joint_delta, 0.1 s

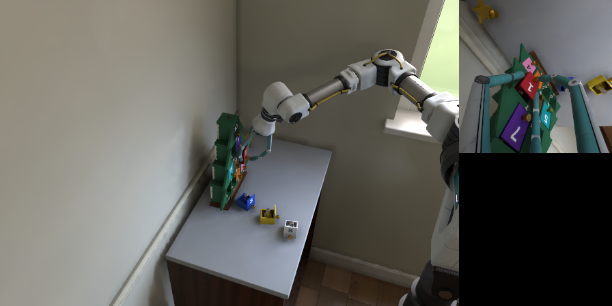R joints 96 57 -106 105 74 -64 -67, 672 -306 921, 33 3 -94, -47 87 -14, 43, tips 0 -35 199, 13 8 199, -28 17 201. Torso joints 361. Base. Camera 294 797 1912, 29 -71 -64, -93 -37 -1

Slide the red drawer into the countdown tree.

R500500500500500500500508t500498500i500500500m493506501 B500500500
